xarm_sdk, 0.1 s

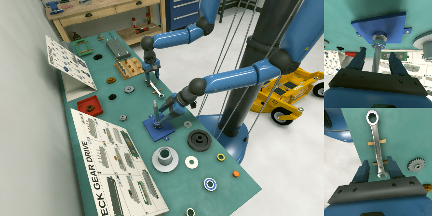R 422 -279 77, 0 0 -100, 100 1 0, 50. L 525 12 89, 64 -30 -71, 42 91 0, 64. Base. Camera 720 439 673, -28 -60 -75, -87 49 -7
right.set_servo_cartesian([421.5, -279.2, 76.9, -179.7, 0.0, 90.5])
right.set_gripper_position(454)
left.set_servo_cartesian([524.5, 12.4, 89.4, -179.9, 45.0, 155.3])
left.set_gripper_position(582)
base.move(0.0, 0.0, 0.0)

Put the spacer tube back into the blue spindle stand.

right.set_servo_cartesian([421.0, -278.9, 77.3, -179.8, 0.0, 90.5])
left.set_servo_cartesian([505.8, 35.5, 119.1, -179.9, 45.0, 157.3])
base.move(-0.2, 0.0, 0.0)
